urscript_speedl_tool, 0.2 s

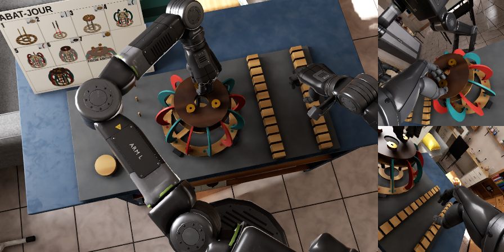R 310 955 364, 0 100 0, -52 0 85, 36, tips 15 22 124, 23 72 125, 6 72 125, -10 40 66, -21 39 60. L 20 955 387, -2 100 -3, -51 2 86, 18, tips 16 -31 125, 24 -63 125, 6 -63 126, -10 -42 58, -22 -41 53. Base. Camera 1165, -1 96 27, 100 1 0

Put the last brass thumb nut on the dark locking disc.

speedl(in_tool([0.003, 0.000, -0.001, 0.00, 0.00, 0.00]), a=5) # right
rq_move(160) # right
set_thumb([0.000, 0.000, 0.000]) # right
set_index([0.000, 0.000, 0.000]) # right
set_middle([0.000, 0.000, 0.000]) # right
set_ring([0.000, 0.000, 0.000]) # right
set_little([0.000, 0.000, 0.000]) # right
speedl(in_tool([0.000, 0.000, 0.000, 0.00, -0.01, 0.04]), a=5) # left
rq_move(217) # left
set_thumb([0.000, 0.020, 0.006]) # left
set_index([0.003, -0.013, 0.001]) # left
set_middle([0.000, -0.017, 0.004]) # left
set_ring([0.000, 0.000, 0.000]) # left
set_little([0.000, 0.000, 0.000]) # left
set_base([0.000, 0.000, 0.00])
